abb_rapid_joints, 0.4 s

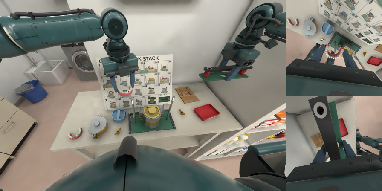R joints 120 69 -109 92 -80 99 -68, 447 -426 246, 0 -1 -100, -100 1 0, 52. L joints 107 20 -92 96 106 -93 94, 424 29 240, 0 1 -100, 29 -96 -1, 59. Torso joints 422. Base. Head -7 46. Camera 110 -11 501, 69 -9 -72, -12 -99 0
T_ROB_R: MoveAbsJ [119.6,69.3,-108.6,91.5,-80.3,99.1,-67.9], vmax, fine, tool0;
T_ROB_R: g_MoveTo 51.7;
T_ROB_L: MoveAbsJ [106.5,19.6,-91.6,96.4,105.6,-92.8,93.7], vmax, fine, tool0;
T_ROB_L: g_MoveTo 59.0;
Set_torso [421.8];
Set_base [0.0,0.0,0.0];
Set_head [-7.1,45.7];

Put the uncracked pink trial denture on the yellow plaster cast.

T_ROB_R: MoveAbsJ [119.9,69.2,-108.4,91.5,-80.1,99.7,-67.7], vmax, fine, tool0;
T_ROB_R: g_MoveTo 39.6;
T_ROB_L: MoveAbsJ [105.9,2.6,-90.0,88.0,105.7,-91.6,88.7], vmax, fine, tool0;
T_ROB_L: g_MoveTo 55.8;
Set_base [-0.2,0.0,0.0];
Set_head [-6.9,45.6];
